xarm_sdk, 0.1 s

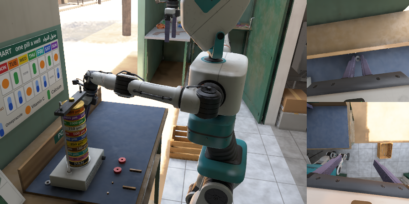R 373 -415 1279, 0 0 -100, 0 -100 0, 128. L 677 74 912, 27 5 -96, 17 -99 0, 20. Base. Camera -41 1078 1596, 29 -86 -43, -94 -33 3
right.set_servo_cartesian([373.2, -414.7, 1278.7, -180.0, 0.0, 0.0])
right.set_gripper_position(850)
left.set_servo_cartesian([677.5, 73.6, 911.5, -179.9, -16.1, 9.6])
left.set_gripper_position(135)
base.move(0.0, 0.0, 0.0)

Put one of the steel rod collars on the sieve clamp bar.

right.set_servo_cartesian([372.9, -414.6, 1278.9, -180.0, 0.0, 0.0])
left.set_servo_cartesian([658.6, 76.8, 958.5, -179.9, -16.1, 13.1])
left.set_gripper_position(0)
base.move(-0.1, 0.0, 0.0)
